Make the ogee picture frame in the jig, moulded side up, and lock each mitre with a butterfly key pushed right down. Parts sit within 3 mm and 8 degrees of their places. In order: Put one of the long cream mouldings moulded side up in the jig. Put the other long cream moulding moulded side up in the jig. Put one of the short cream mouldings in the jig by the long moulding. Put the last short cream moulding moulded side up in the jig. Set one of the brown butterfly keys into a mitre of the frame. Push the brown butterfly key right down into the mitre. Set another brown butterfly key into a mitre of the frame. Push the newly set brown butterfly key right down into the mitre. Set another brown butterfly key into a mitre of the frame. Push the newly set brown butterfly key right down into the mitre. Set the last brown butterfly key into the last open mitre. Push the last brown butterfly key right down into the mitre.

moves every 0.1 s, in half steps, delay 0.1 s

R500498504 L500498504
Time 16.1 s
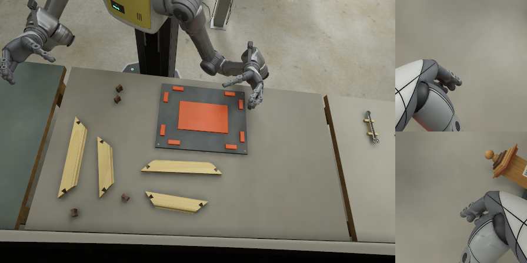C566 R399663360561483423421498438104t509490633i525612635m507613635r489613631e353741456 L562681364423494436437527573104t509510633i525388635m506387635r489387631e556760458

R498496504 L500494502
R498488502e500490500 L498488502e500490498
R498478502e502480500 L498478502e498480498
R500468504e502470502 L500468504e496470500
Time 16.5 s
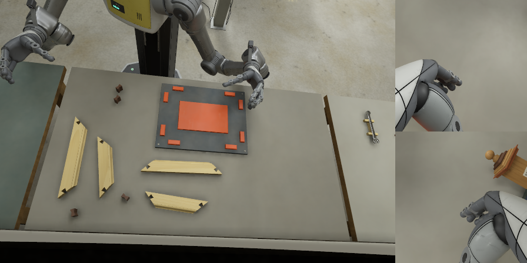C566 R399662360561483423421498438104t509490633i525612635m507613635r489613631e352740456 L562680364423494436437527573104t509510633i525388635m506387635r489387631e556759458

R500462504e500462502 L500460504e498462500
R500452504e498454498 L500450504e502456498
R500444504e499450492 L498442504e510452497
R498448504e499452494 L498448504e506454497
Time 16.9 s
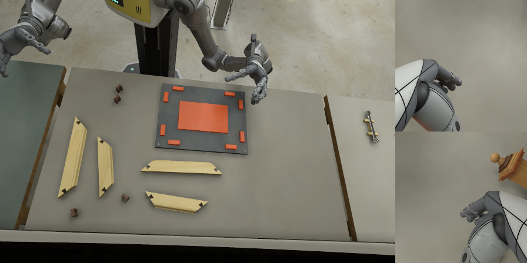C566 R399653360561483423421498438104t509490633i525612635m507613635r489613631e352732456 L562671364423494436437527573104t509510633i525388635m506387635r489387631e556752458

R500454502e500458498 L500456502e500458498
R500458502e500458500 L500456502e498458498
R500456504e500458500 L498454504e500456500
R498454504e500456500 L498454504e500456500
